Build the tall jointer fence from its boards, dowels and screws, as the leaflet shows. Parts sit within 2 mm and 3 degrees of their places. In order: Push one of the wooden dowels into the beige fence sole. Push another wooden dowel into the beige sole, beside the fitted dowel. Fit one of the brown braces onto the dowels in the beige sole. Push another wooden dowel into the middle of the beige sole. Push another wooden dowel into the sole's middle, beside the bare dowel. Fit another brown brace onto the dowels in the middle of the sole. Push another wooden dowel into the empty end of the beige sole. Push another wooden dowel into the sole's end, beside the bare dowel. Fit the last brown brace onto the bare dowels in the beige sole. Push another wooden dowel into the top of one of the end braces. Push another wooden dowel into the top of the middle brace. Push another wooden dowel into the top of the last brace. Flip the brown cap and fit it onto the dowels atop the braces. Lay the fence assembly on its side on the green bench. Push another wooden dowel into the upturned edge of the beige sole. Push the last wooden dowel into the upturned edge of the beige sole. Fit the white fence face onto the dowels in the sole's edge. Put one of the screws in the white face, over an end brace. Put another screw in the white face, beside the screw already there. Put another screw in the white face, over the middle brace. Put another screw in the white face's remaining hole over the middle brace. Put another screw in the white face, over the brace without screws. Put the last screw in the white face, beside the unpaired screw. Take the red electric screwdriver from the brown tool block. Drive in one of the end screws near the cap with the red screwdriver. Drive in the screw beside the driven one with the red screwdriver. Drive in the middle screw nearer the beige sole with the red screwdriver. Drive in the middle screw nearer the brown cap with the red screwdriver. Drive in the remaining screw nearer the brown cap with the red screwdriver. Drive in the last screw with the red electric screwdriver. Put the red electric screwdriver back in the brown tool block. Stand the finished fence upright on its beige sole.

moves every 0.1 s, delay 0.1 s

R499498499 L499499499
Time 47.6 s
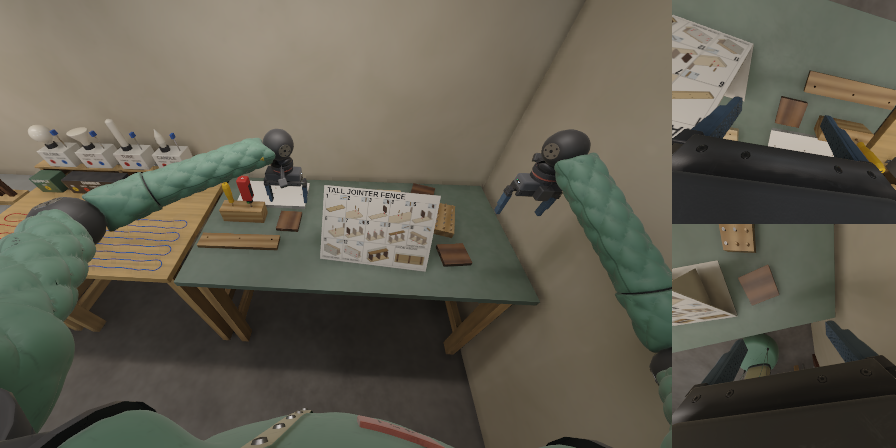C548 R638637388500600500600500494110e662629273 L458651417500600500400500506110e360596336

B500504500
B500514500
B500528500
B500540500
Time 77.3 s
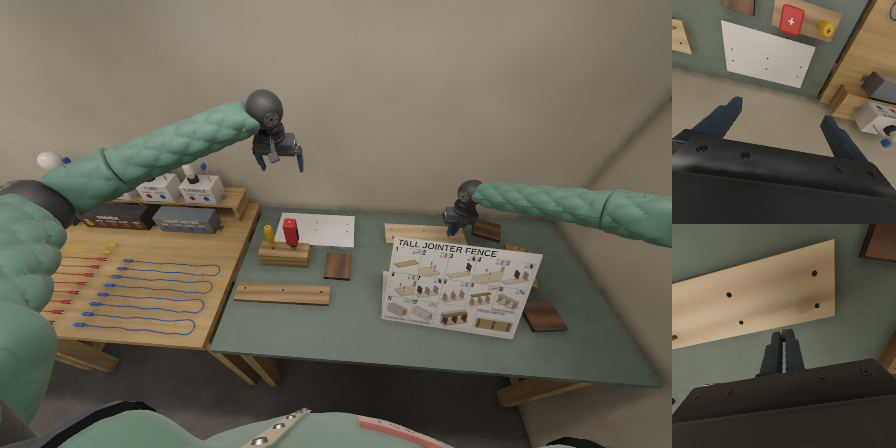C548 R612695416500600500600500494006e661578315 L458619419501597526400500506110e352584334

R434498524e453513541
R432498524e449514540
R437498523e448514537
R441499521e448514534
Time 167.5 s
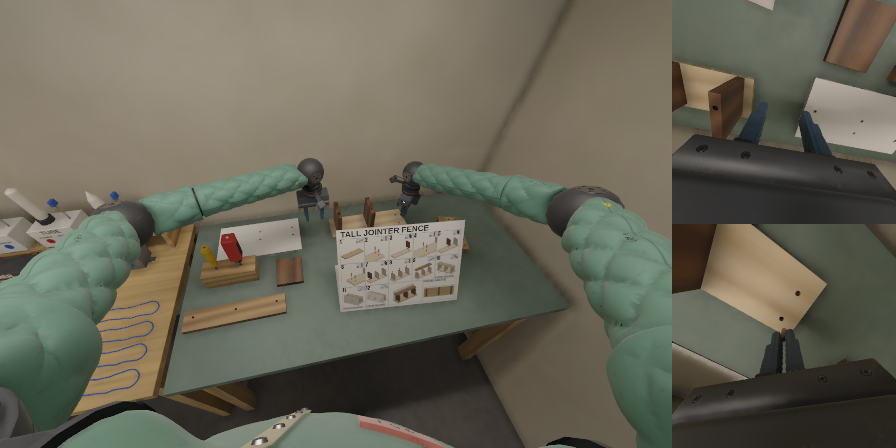C548 R572698444500600500555500584006e627592339 L479677420500600500402500481045e379605343

hold
hold
hold
hold
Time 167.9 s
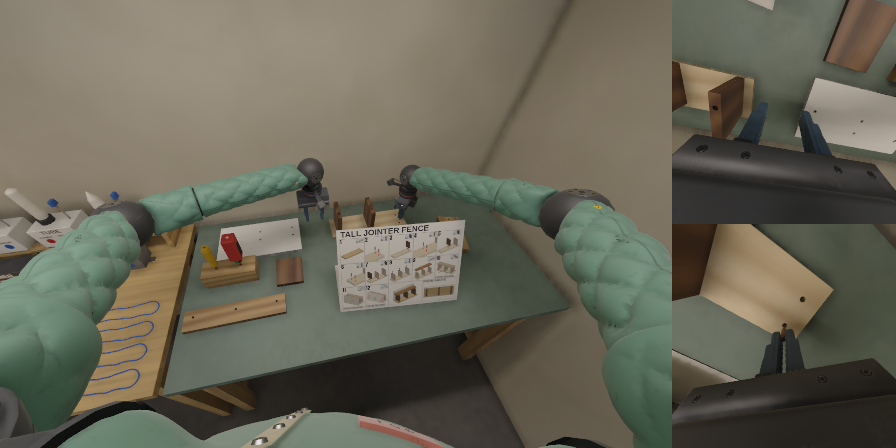C548 R571700444500600500555500584006e625594339 L479677420500600500402500481045e378605343

hold
R500499499
hold
hold
R500498499
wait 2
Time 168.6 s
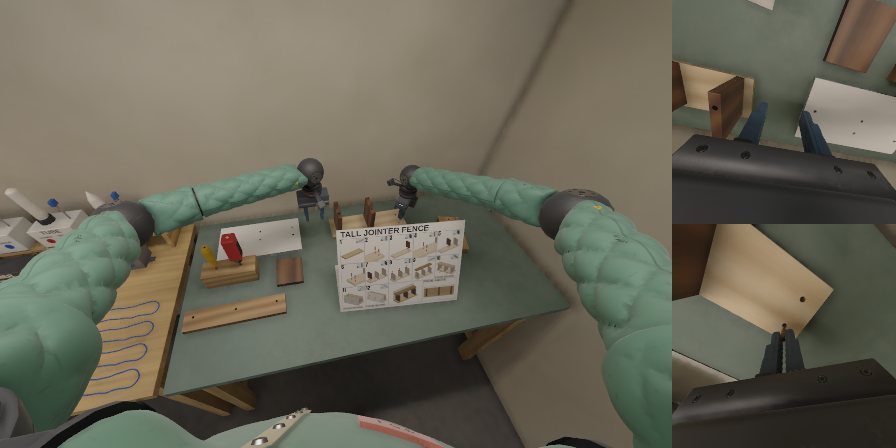C548 R571701445500600500555500584006e625594339 L479677420500600500402500481045e378605343

R500498499
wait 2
R501504499
R501509498
R501510498499500500500
R501507499
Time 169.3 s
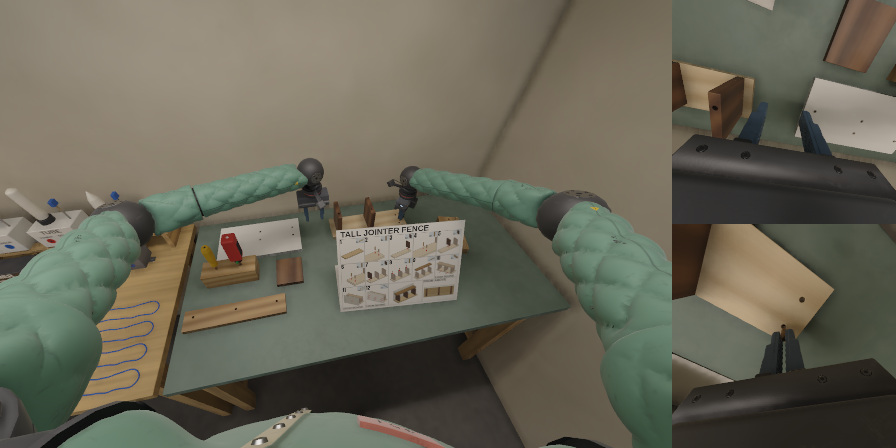C548 R572703445500600500555500583006e624595339 L479677420500600500402500481045e378605343

R501506499
R500506499
R500503499
hold
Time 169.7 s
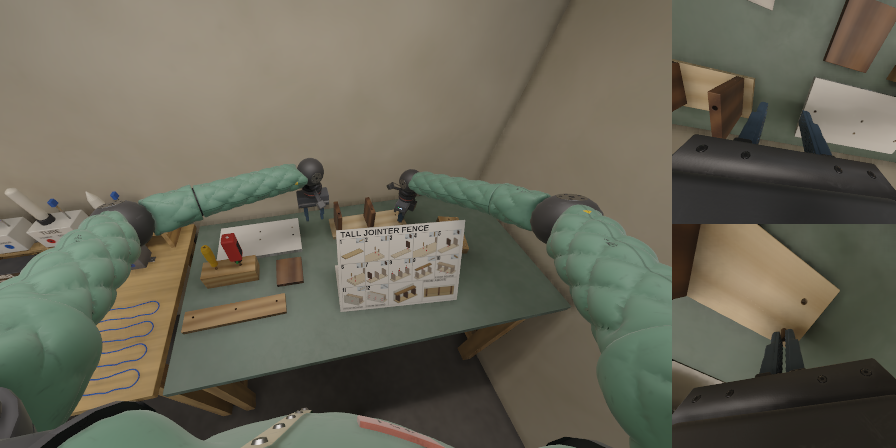C548 R572706445500600499555501584006e622597340 L479677420500600500402500481045e378605344

hold
R500504499
R500506499501500500510
R500505499501500500507
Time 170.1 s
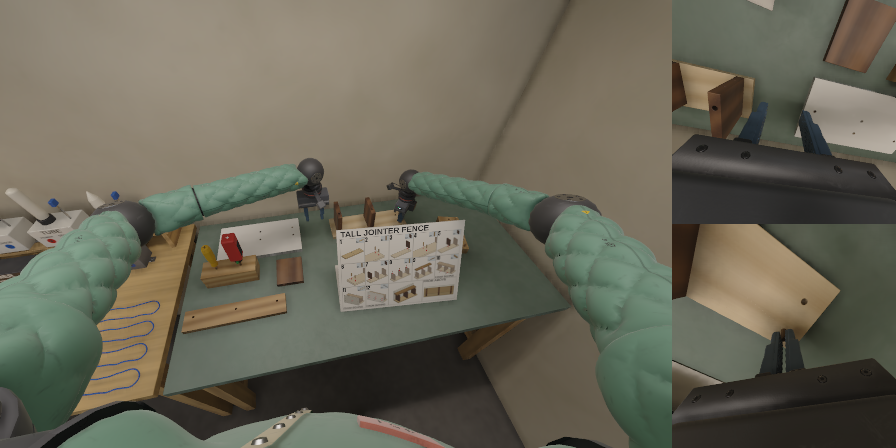C548 R572707445500600499555501583006e622598340 L479677420500600500402500481045e379606344

hold
hold
R500496498
R500491498
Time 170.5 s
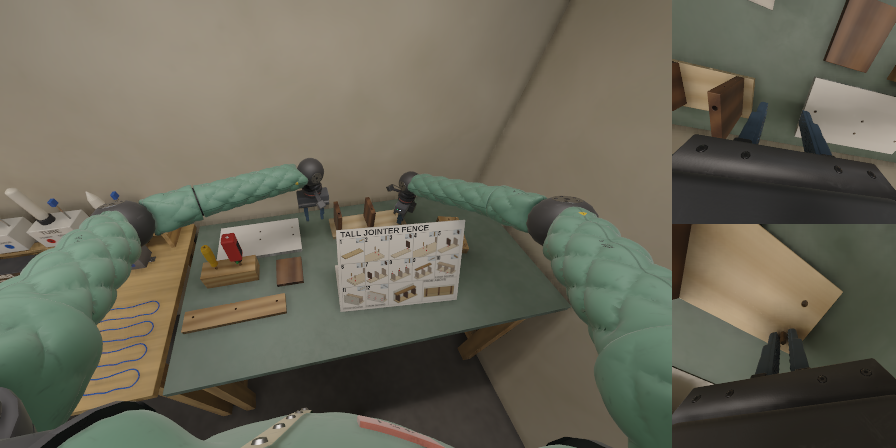C548 R572709445500600500555500583013e621598339 L479678420500600500402500481045e378605343

R500486498e490498507
R500485499
R500487499
R500492499
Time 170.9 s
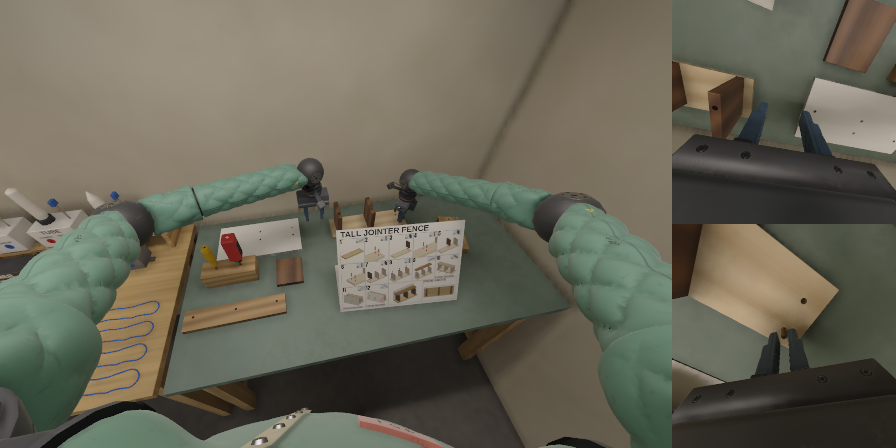C548 R572705445500600500555500583013e623596340 L479677420500600500402500481045e378605343

R500496499
hold
R500498499500500500487
hold
hold
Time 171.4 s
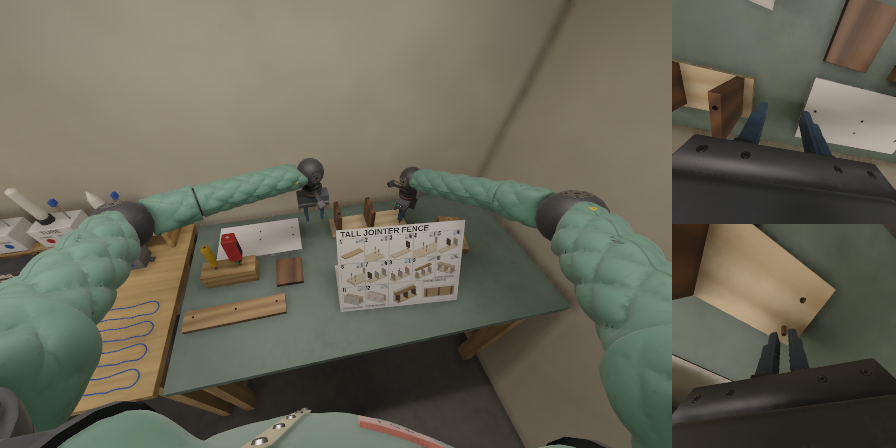C548 R572703445500600500555500583013e624595340 L479677420500600500402500481045e378605343

hold
hold
hold
R500501499
R500505499
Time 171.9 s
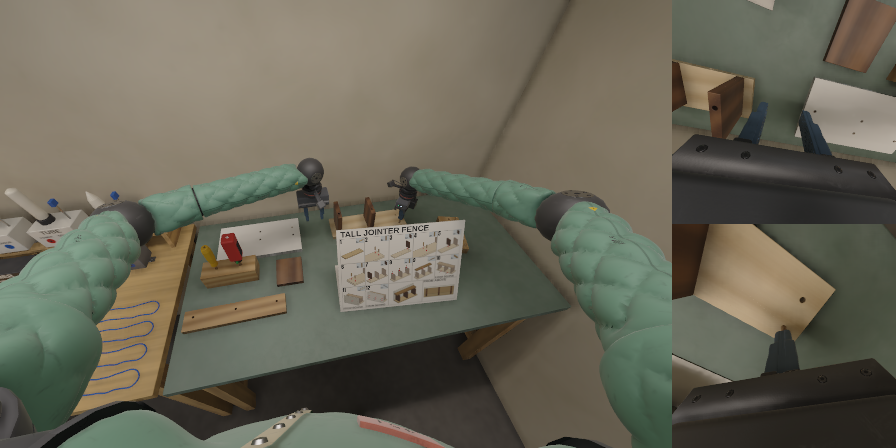C548 R572703445500600500555500583000e624595340 L479677420500600500402500481045e378605343

R500508498
R500508498
R500511498
R500515498
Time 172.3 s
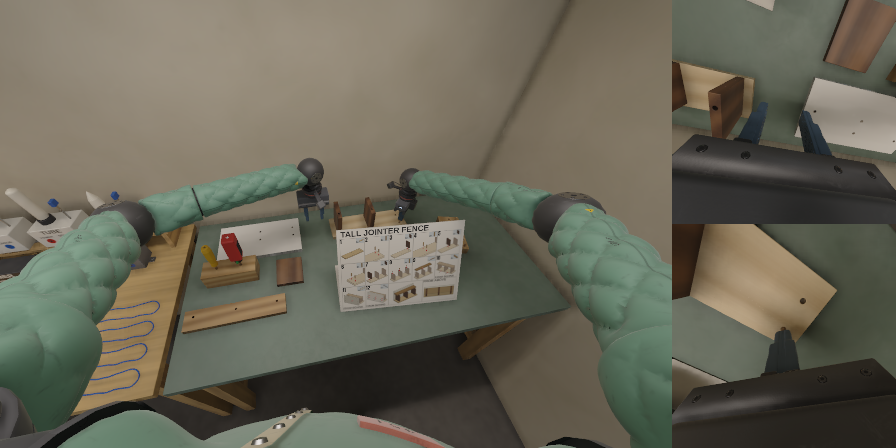C548 R572705445500600500555500583000e623596340 L479677420500600500402500481045e379605344

R500515498
R500514498
hold
hold
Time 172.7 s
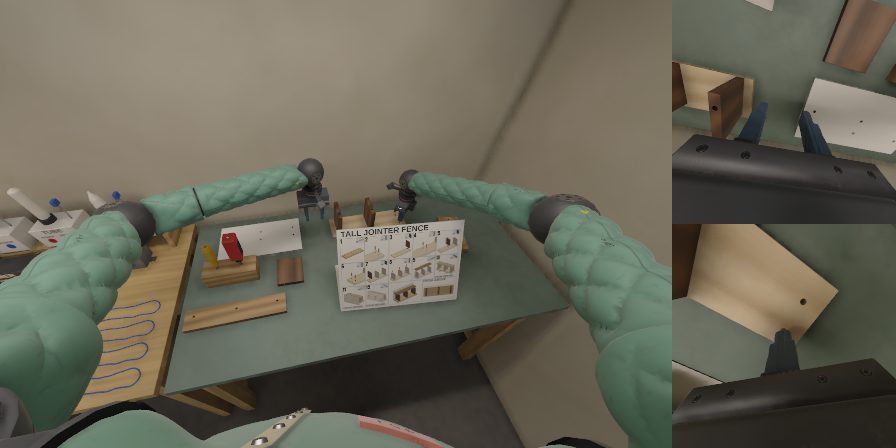C548 R572706447500600500555500583000e622598342 L479677421500600500402500480045e379606345

R500503498
R503492498500500500510
R517482499500500500507e505491501
R534474499501500500512
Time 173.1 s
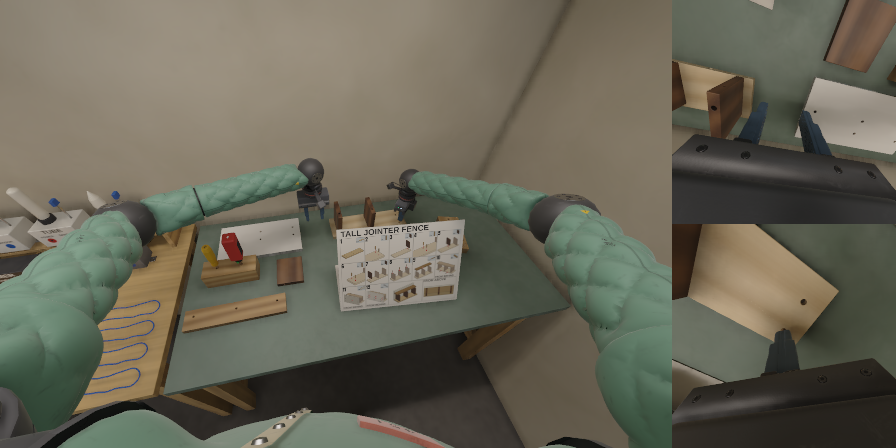C548 R573705445500600499555501584008e624595339 L479678420500600499402500480045e379606344

R552475498
R563483497500500500516
R570486499e511498494 L500498498
R570488501e508498495
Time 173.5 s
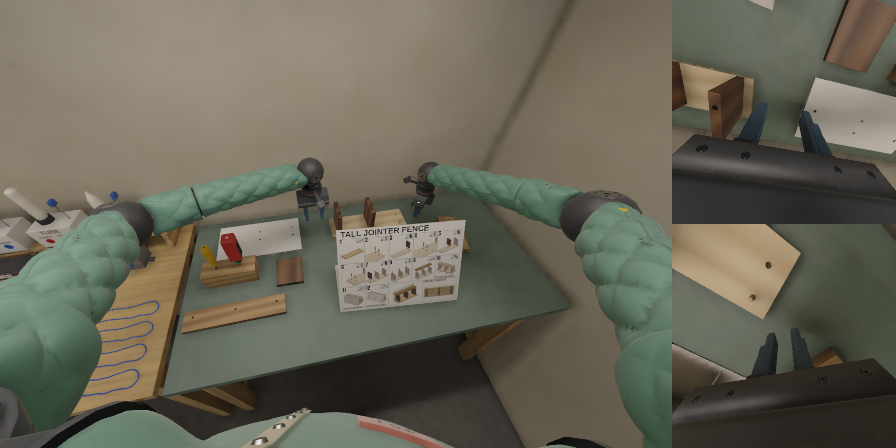C548 R591697445500600500555500584020e634591334 L479677419500600500402500481045e378605343

R568489502e505499497
R568490502
R559493501
R550499499500500499503
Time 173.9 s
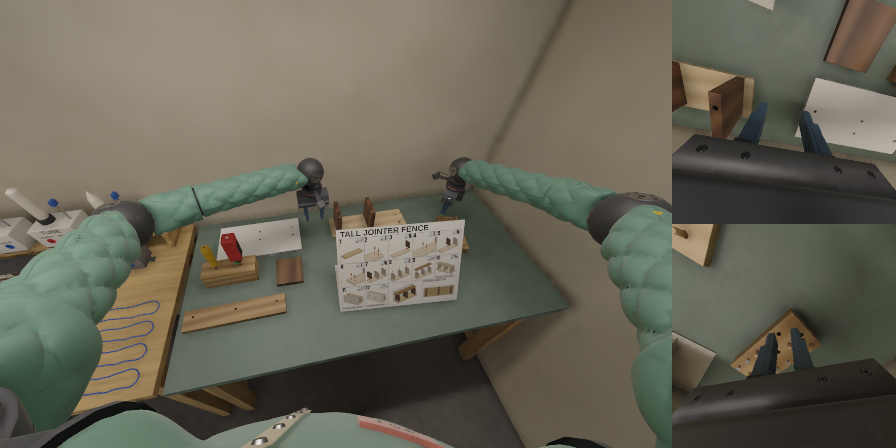C548 R620693446500600500555500584020e642588330 L479677420500600500402500481045e378605344

R528508498
R513514498
R501512498
hold
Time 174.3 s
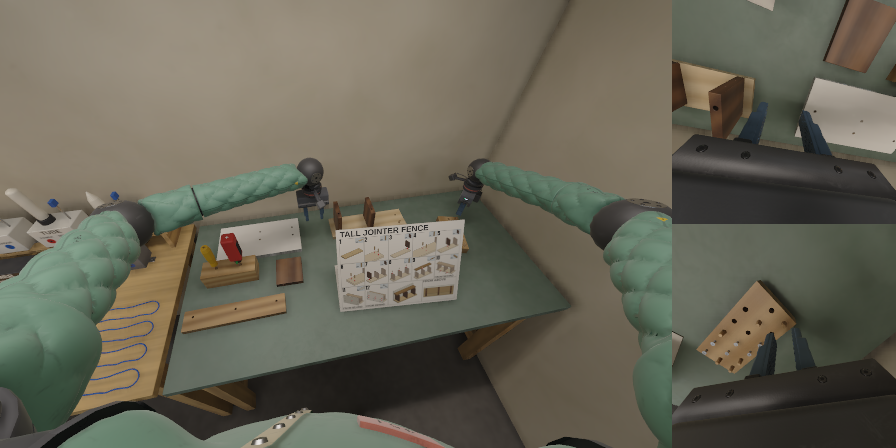C548 R634696446500600499555500584023e642591328 L479677420500600500402500481045e377605344

hold
R499497499
hold
hold
hold
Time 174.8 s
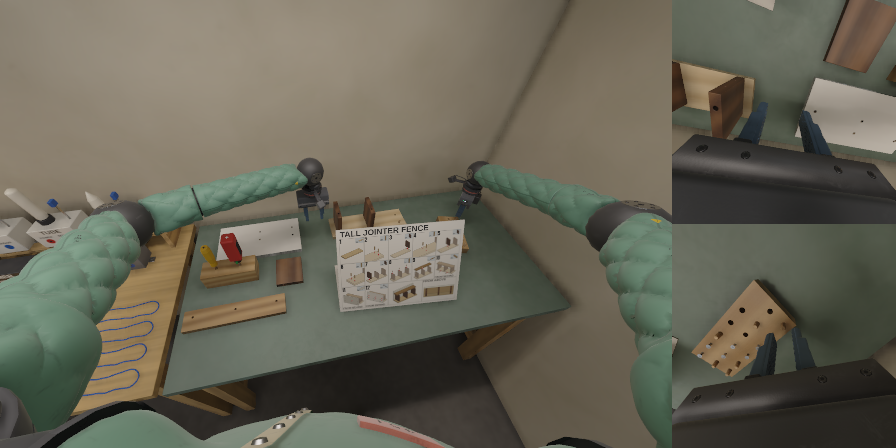C548 R635698446500600500555500584023e642592328 L479677420500600500402500481045e378605344

hold
hold
R498497499
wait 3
R498503499
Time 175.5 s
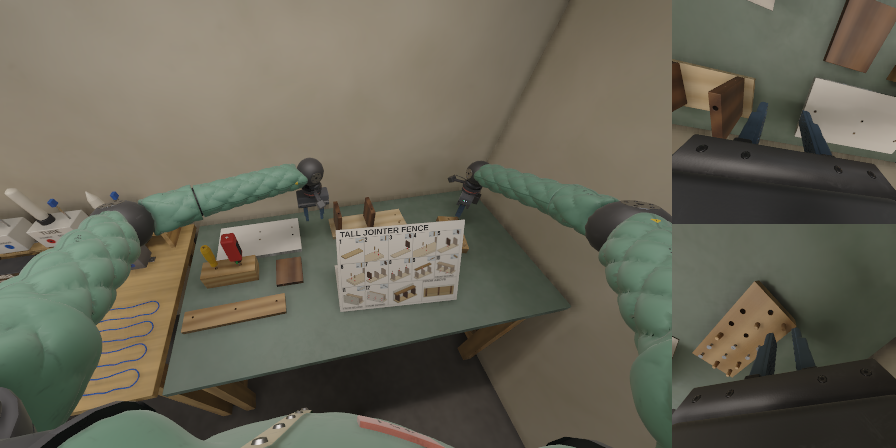C548 R634698447500600500555500584023e642592328 L479677420500600500402500481045e378605343

R498509499
R498512498e475513514
R499510498
R499508498
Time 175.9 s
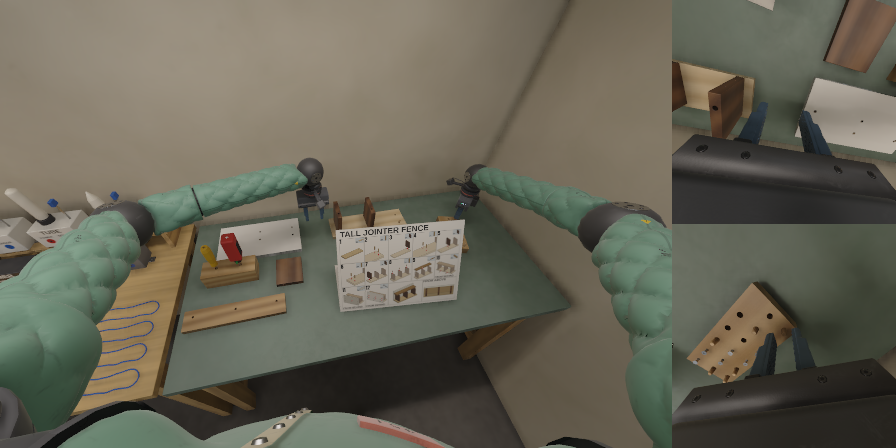C548 R634702447500600500555500584023e640593329 L479677420500600500402500481045e378605343

R499507498
R499504498
hold
hold
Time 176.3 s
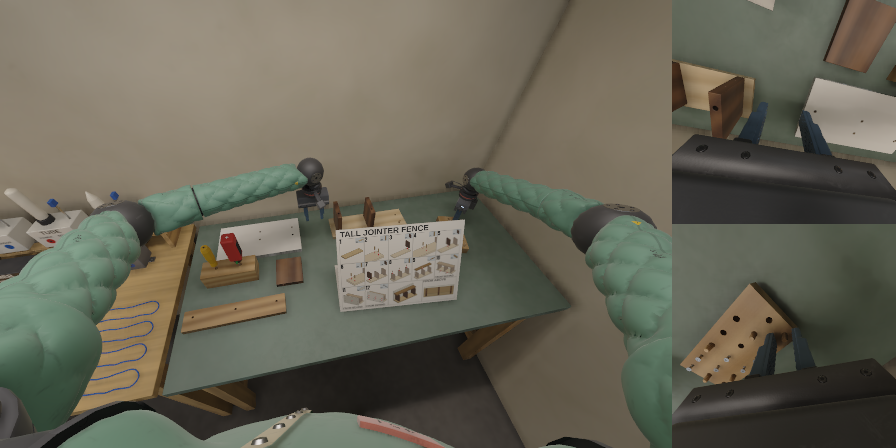C548 R634705446500600500555500584023e638595330 L479677420500600500402500481045e378605343

R499497499500500500477
hold
hold
hold
hold
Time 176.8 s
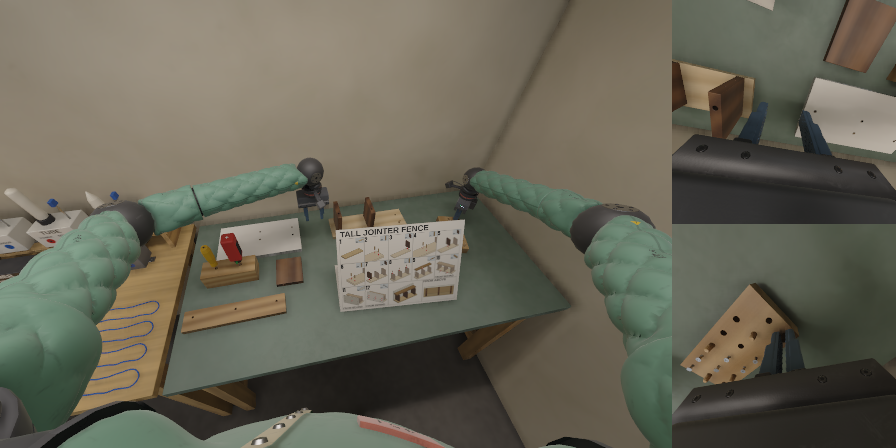C548 R634705447500600499555500584006e637595330 L479677420500600500402500481045e378605343

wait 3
R499490498
R499482498
R499477499
R497478499
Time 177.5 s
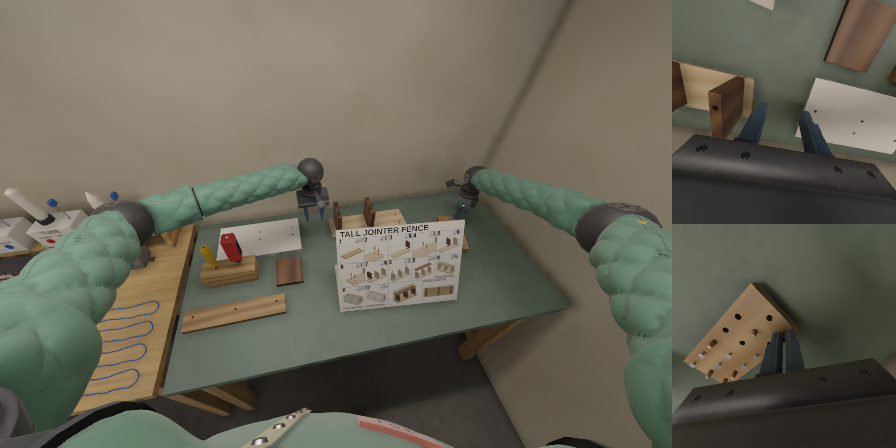C548 R634701446500600500555500584006e640593329 L479677420500600500402500481045e378605343

R491481500
R483484502
R469491504e477502515
R457496505e471505520
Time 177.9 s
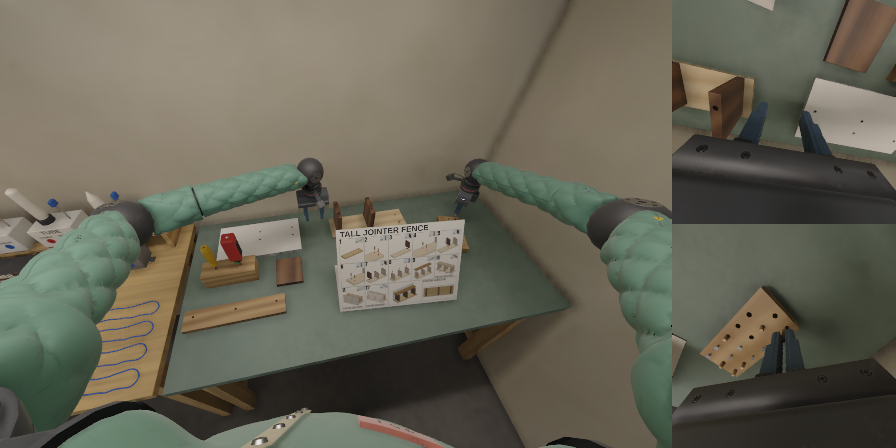C548 R631695447500600500555500583006e642590329 L479677420500600500402500481045e378605344

R445498507e465507523
R439497509e461509524
R434497510e456509525
R434498509e453510525
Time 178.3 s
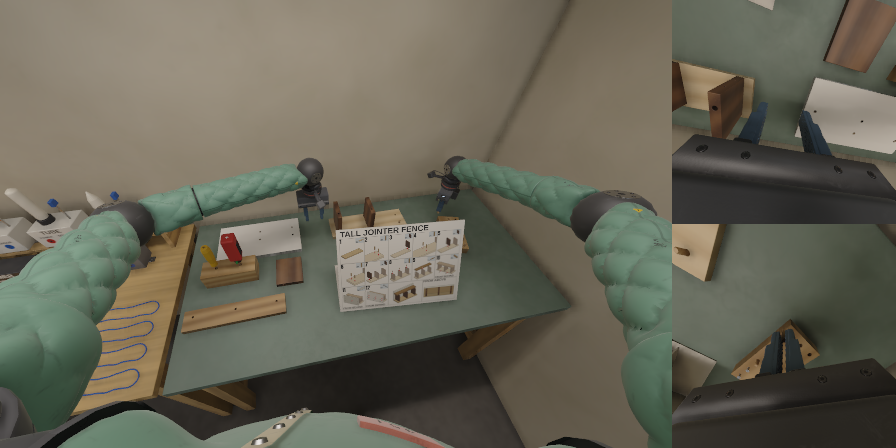C548 R610695451500600499555500584006e634590335 L479677420500600500402500481045e378605343

R434498509e450510525
R436498509501500500500e449511524
R443499508e450513522
R454502506e453513518
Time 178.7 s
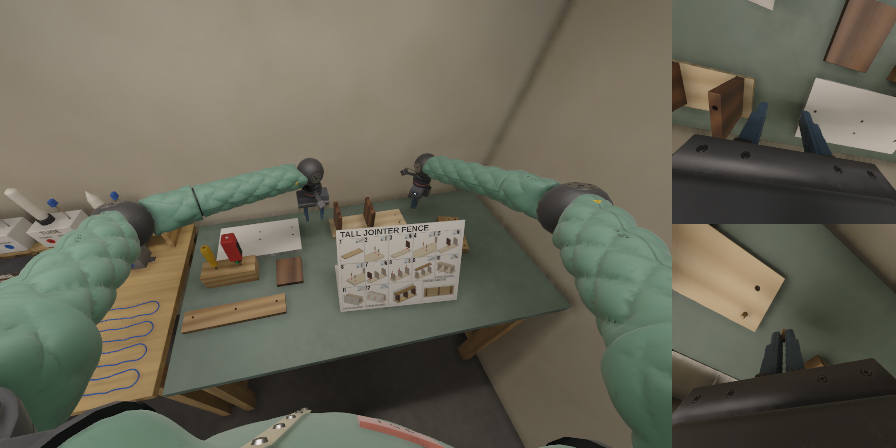C548 R583695455500600500555500584006e621591342 L479677420500600500402500481045e378605343

R469509503e457516515
R484513501e464516510
R496510499
hold
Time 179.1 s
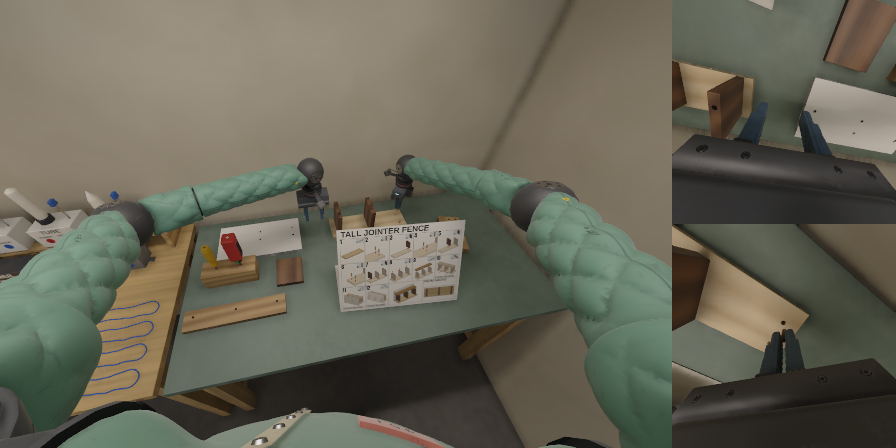C548 R569699457500600500555500584006e612594346 L479677420500600500402500481045e379605343

hold
hold
hold
hold
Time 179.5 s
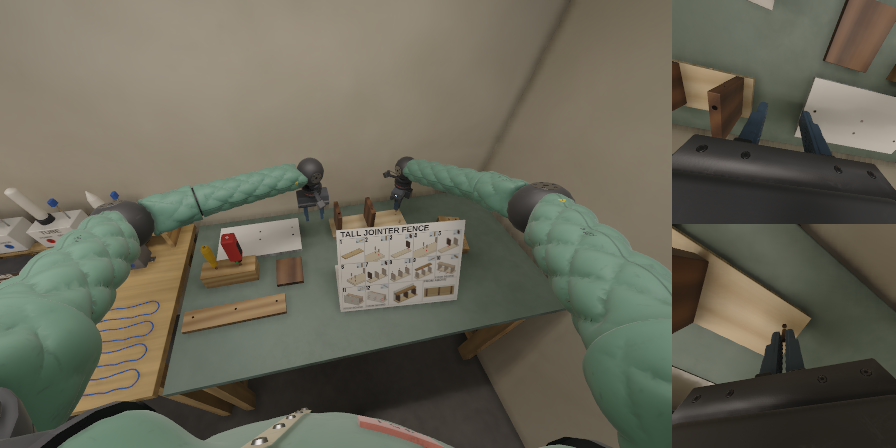C548 R569700457500600500555500584006e611594346 L479677420500600500402500481045e378605343

hold
R500498499
R500499499
R501503498
R501508498500500501500
R501510498
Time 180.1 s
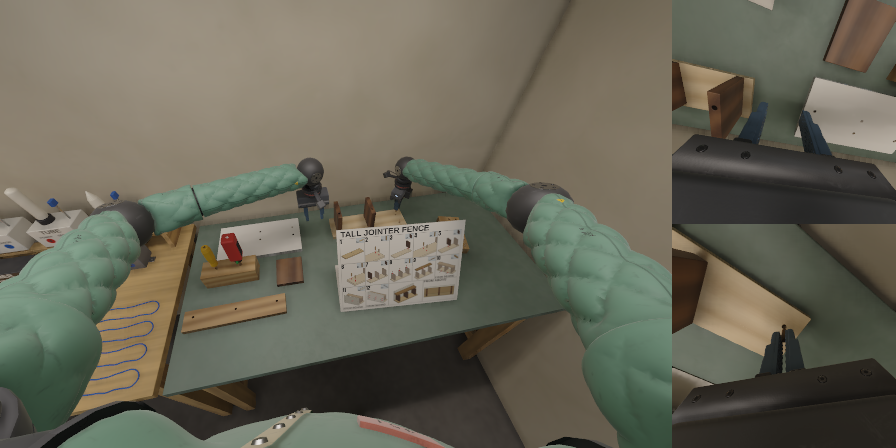C548 R569701457500600500555500584006e610595346 L479677420500600500402500481045e378605343

R500509498
R500507499
R500505499
R501502498
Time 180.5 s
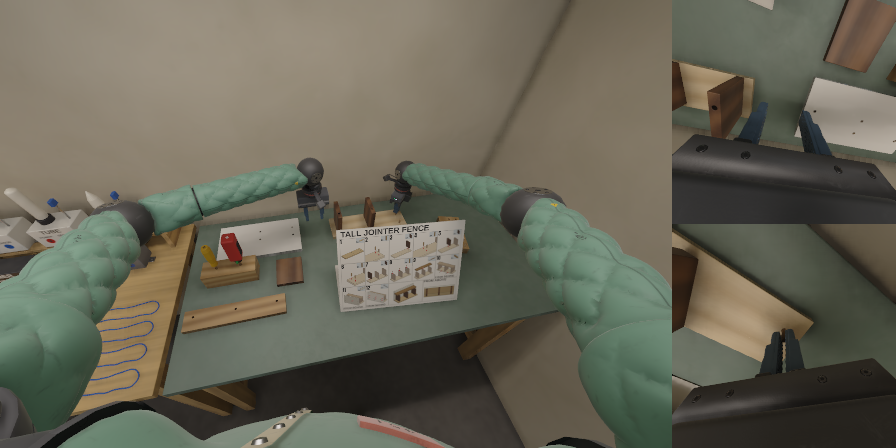C548 R569705457499600500555500584006e608598346 L479677420500600500402500481045e378605343

R501501498
hold
hold
R501503498
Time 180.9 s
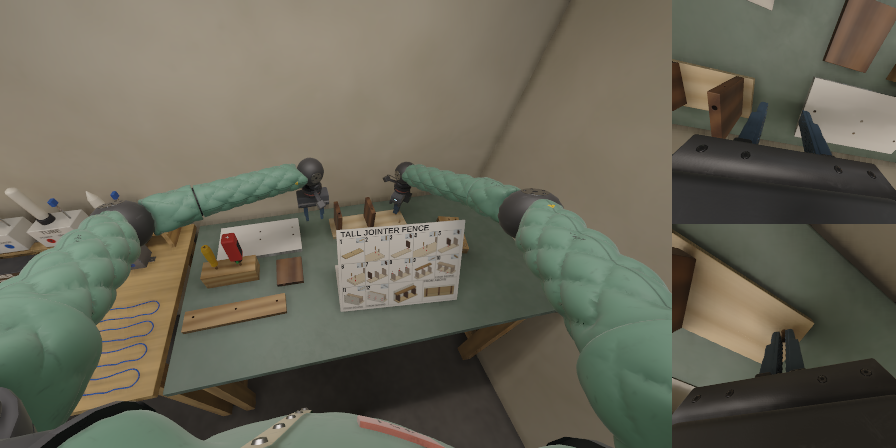C548 R569706458499600500555500584006e607599346 L479677420500600500402500481045e379605344

R500505498500500500510
R501505498500500499507
hold
R500500499500500500500
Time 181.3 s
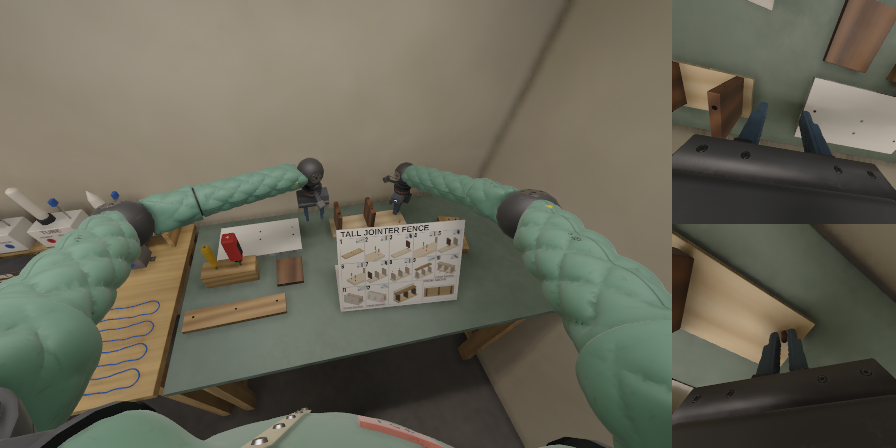C548 R569707458500600500555500584016e606600346 L479677420500600500402500481045e379605344

R500496498
R500491497
R501487497
R502485498
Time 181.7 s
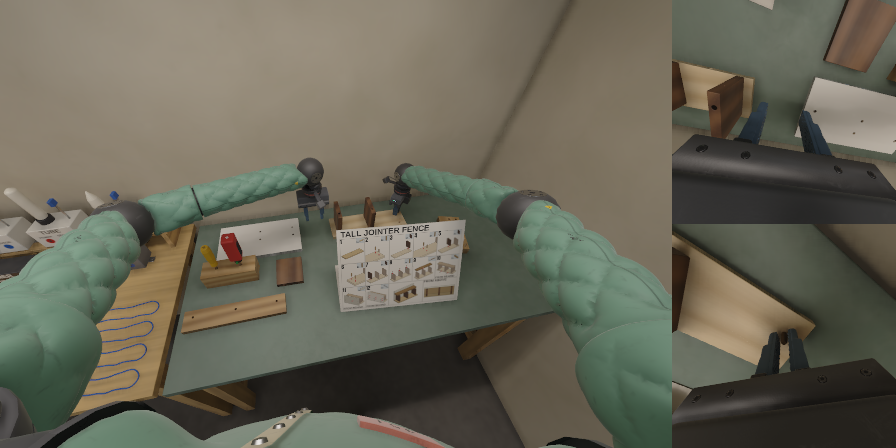C548 R569707457500600500555500584013e607599345 L479677419500600500402500481045e378605343

R502487499
R500491499
R500496499
hold
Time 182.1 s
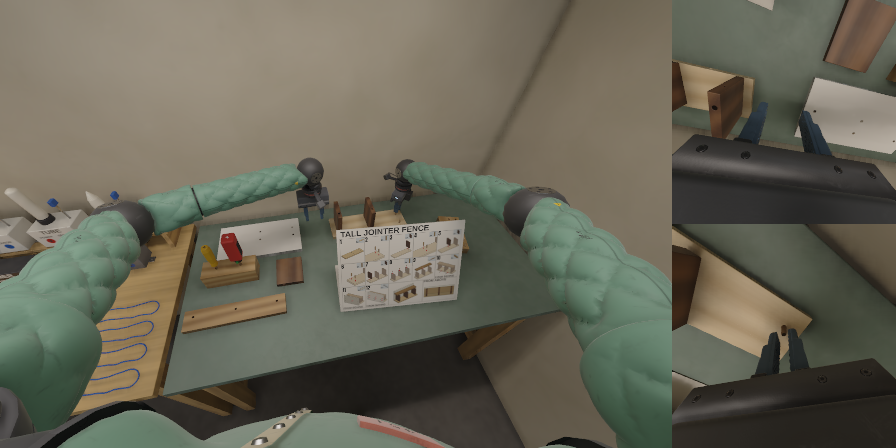C548 R569703457500600500555500584013e610597346 L479677420500600500402500481045e378605343

R500498499500500500487
hold
hold
hold
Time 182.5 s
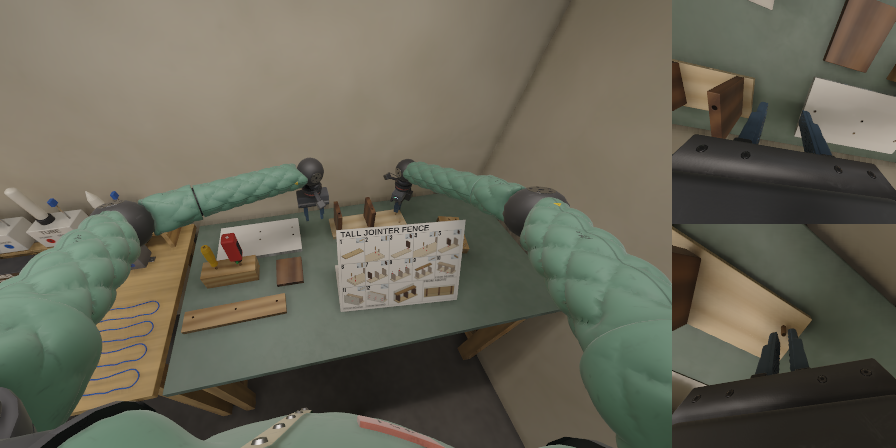C548 R569703457500600500555500584000e610597345 L479677420500600500402500481045e378605343

R500499498
R500502498
R500506498
R500508499
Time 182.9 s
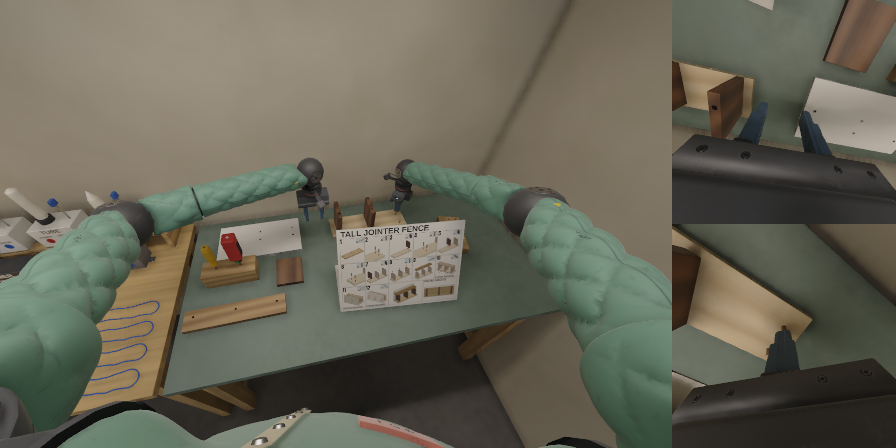C548 R569704457500600500555501584000e609598346 L479677420500600500402500481045e378605343

R500510499
R500514498e470513506
R501515499
R501514498
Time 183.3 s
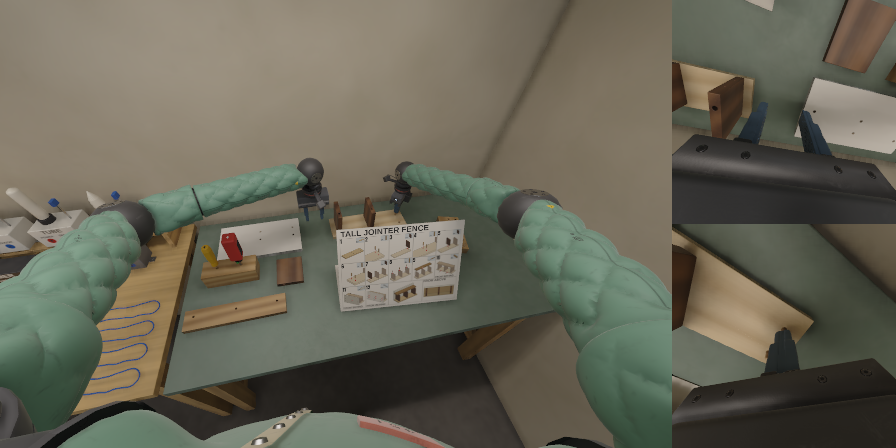C548 R570706458500600500555500584000e607599347 L479677420500600500402500481045e379606345

hold
hold
hold
R500503498 L499499498499496500507
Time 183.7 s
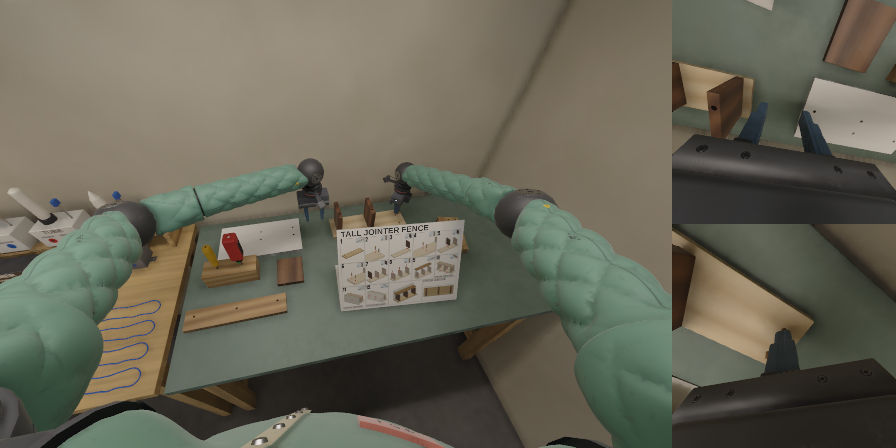C548 R570706459500600500555501584000e606599348 L479678421500600500402500481045e380606345

R500492497 L497498496499491500522
R499478488 L494498494499485501500
R499464475 L492496491498481501522e501508496
R500458460e542478488 L491495487497475501500
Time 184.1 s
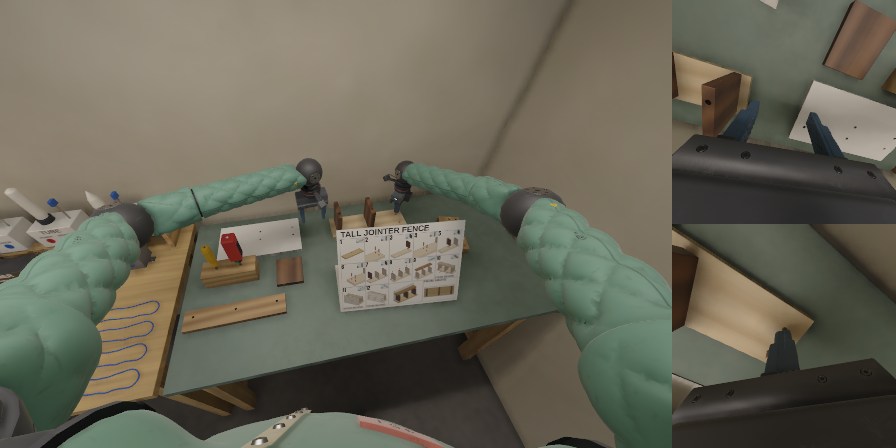C548 R569703455500600499555501584000e611597345 L478678419500600498405499469067e378606342

R498461450e540480486 L490496486497472501522
R498466452e533484486 L488498488497469502500
R497474460 L488500491497468502500
R497483472 L489500493496469501500
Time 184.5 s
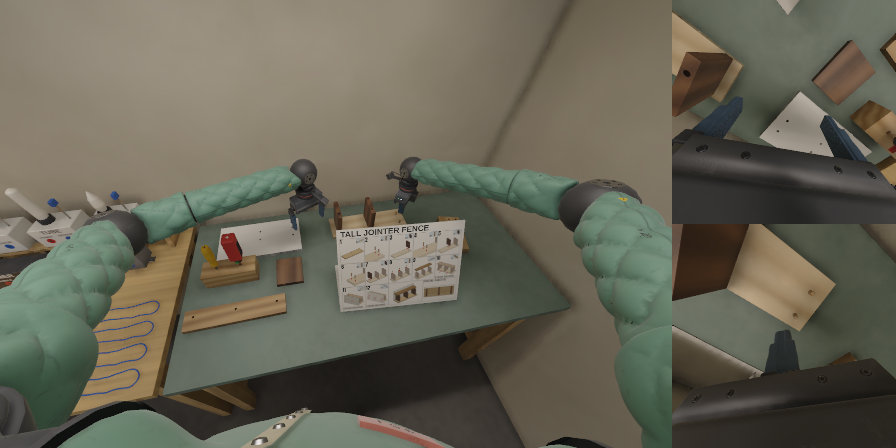C548 R568688439500600501555499584000e632586338 L473677415500600494424496435109e374609339

R498488481 L489501492496469501500
R499493490 L488499491497469502500
R500496495 L487499489497469503500
L485498487496469504500
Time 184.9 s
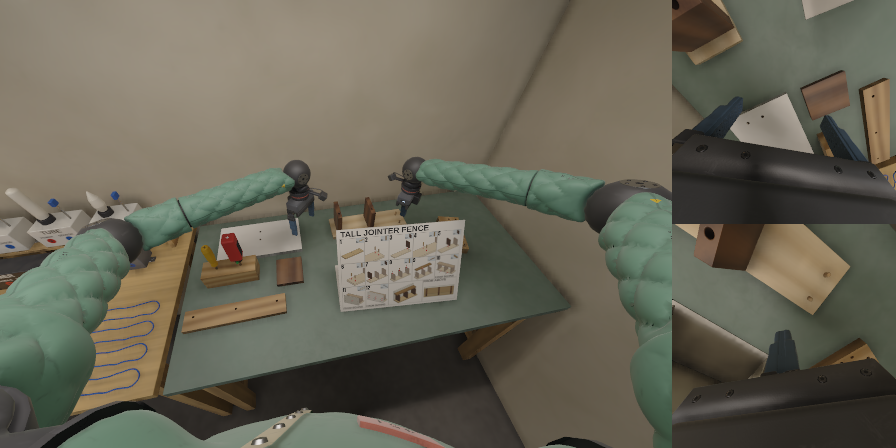C548 R568683430500600500555500584000e640583333 L468677411502599489467490406109e370613334

L485498486496470504500
L485498487496469505500
L486499488496469505500
L487500489496469505500
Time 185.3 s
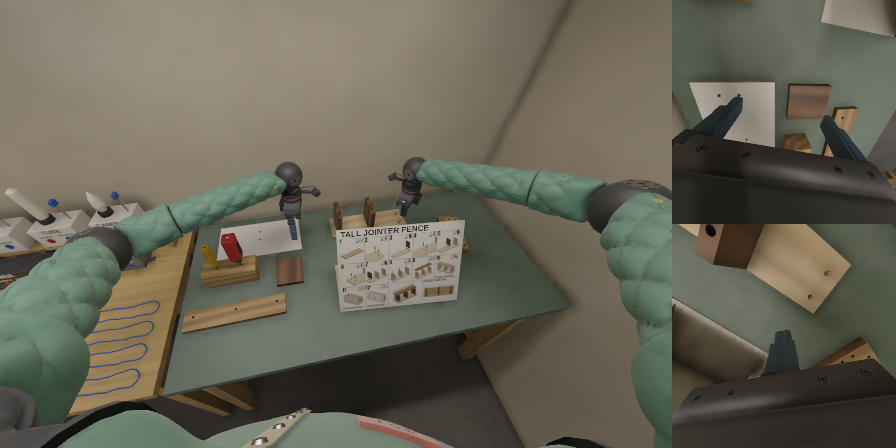C548 R568683430500600500555500584000e640583334 L462677407502599484506484401109e366614331

L488501490496469505500
L490503490495469505500
L491503492495469505500
L492506492496470506500
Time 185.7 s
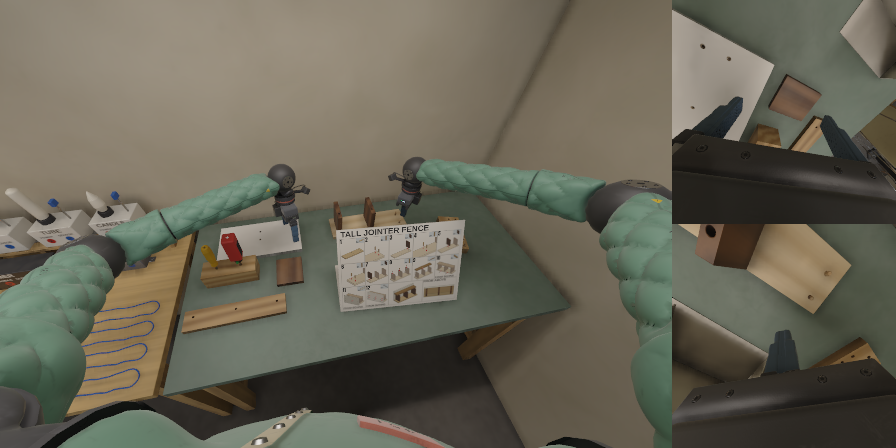C548 R568683430500600500555500584000e640583334 L457678402504597478555480419109e363617326

L493507492496470508500e507513497
L494508493496470508500
L495511494495470508500
R500498499 L496512496495469509500
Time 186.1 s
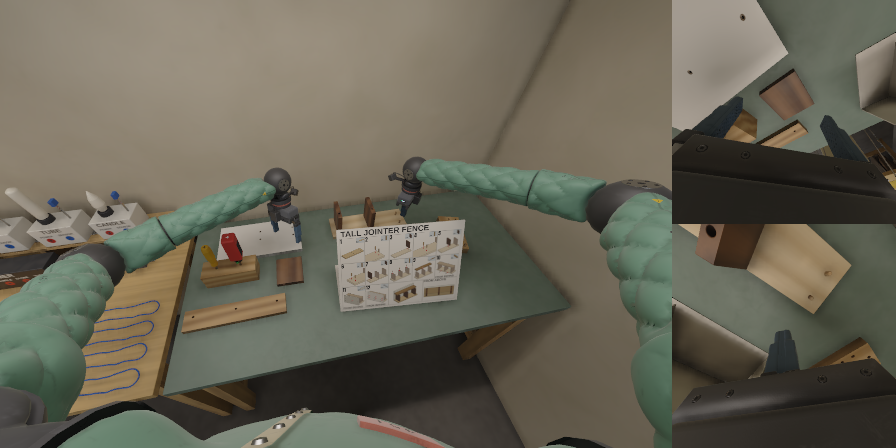C548 R568682430500600500555500584000e640583334 L454681400504597474583482447109e363621323

L497513496495470509500
L498514496495471509500
L498513496496472508500
L499514496497475507500
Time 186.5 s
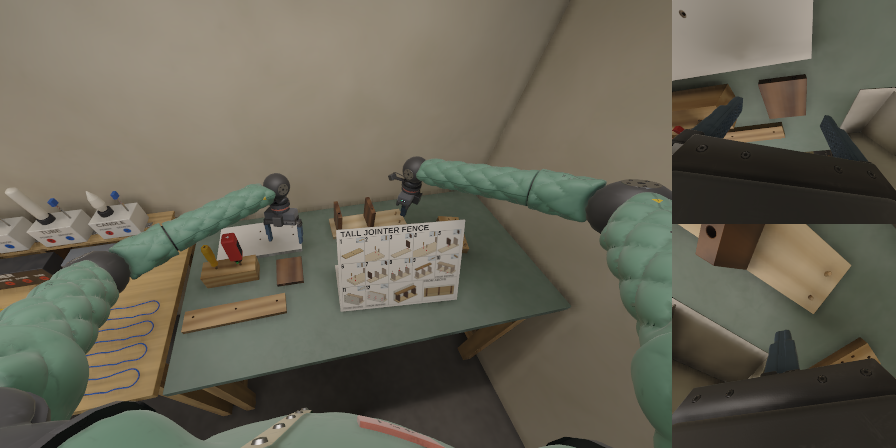C548 R568682430500600500555500584000e640583334 L453687399504595469599492488109e365625322

L499515497497481505500
L499517498498489503500
L499519498
L500512498
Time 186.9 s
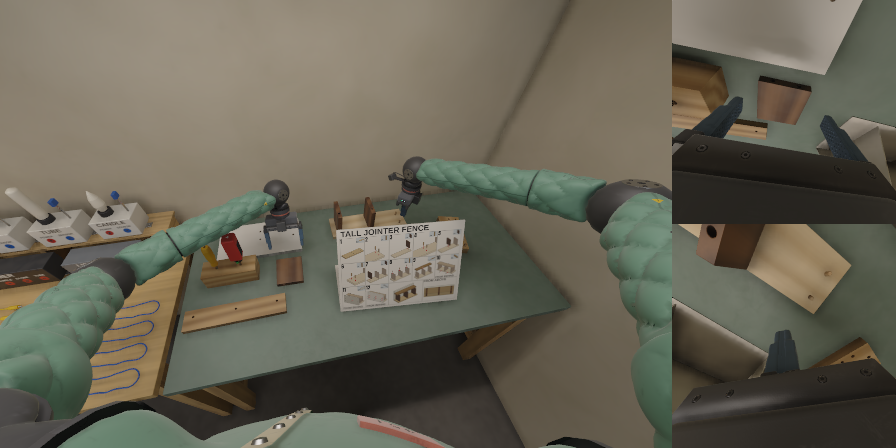C548 R568682430500600500555500584000e640583334 L452694398506594466599500517109e367629320

L500503499
hold
hold
hold
hold
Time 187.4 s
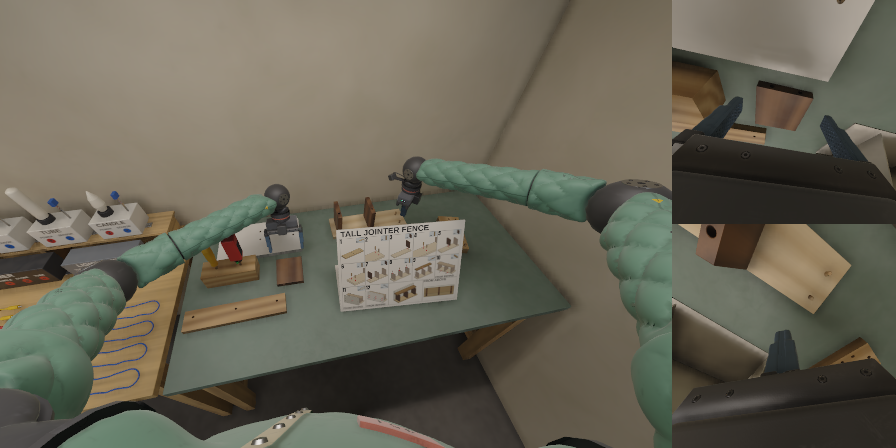C548 R568682430500600500555500584000e640583334 L452697398506594466598500517109e367630320

R501499499
R502499499
L501498499
hold
hold
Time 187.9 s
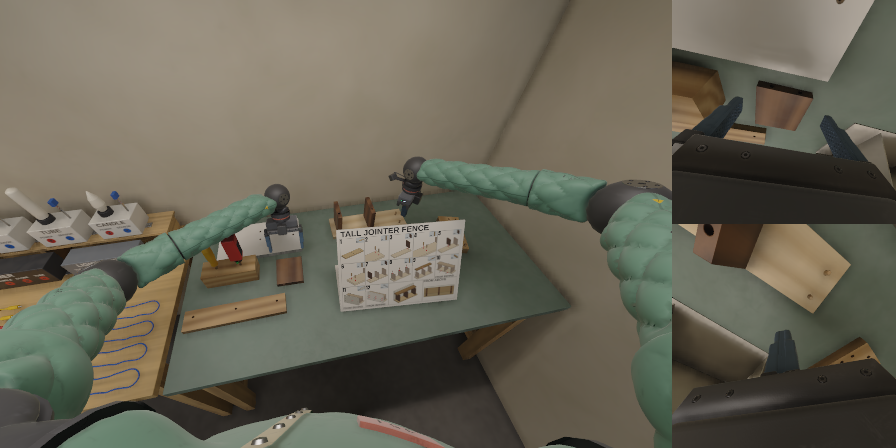C548 R568683430500600500555500584000e640583334 L452697398506594466599500517109e367629320

hold
L501501495504500501500
L502504489507500501500
L503506482511500502500
L503507478514500503500
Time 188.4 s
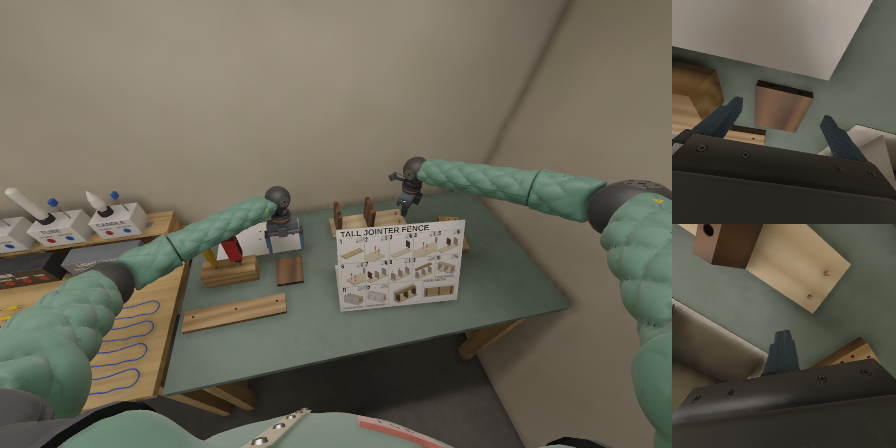C548 R568683430500600500555500584000e640583333 L453698396505595470599500517109e365630317

L504509475516500503500
L504509477516500503500
R500499499 L504511481513500502500
L502512488509500501500
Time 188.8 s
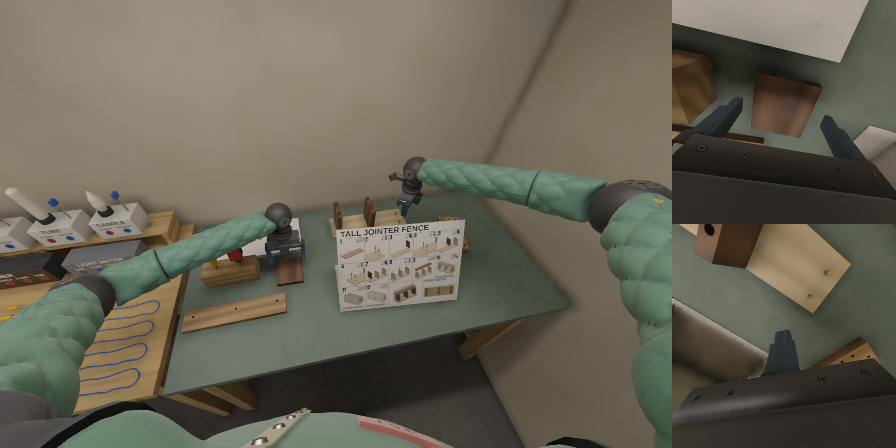C548 R568682430500600500555500584000e640583334 L454702387501600492599501517109e358631309

L501516492505500501500
L501518495
L501519497
L501517499
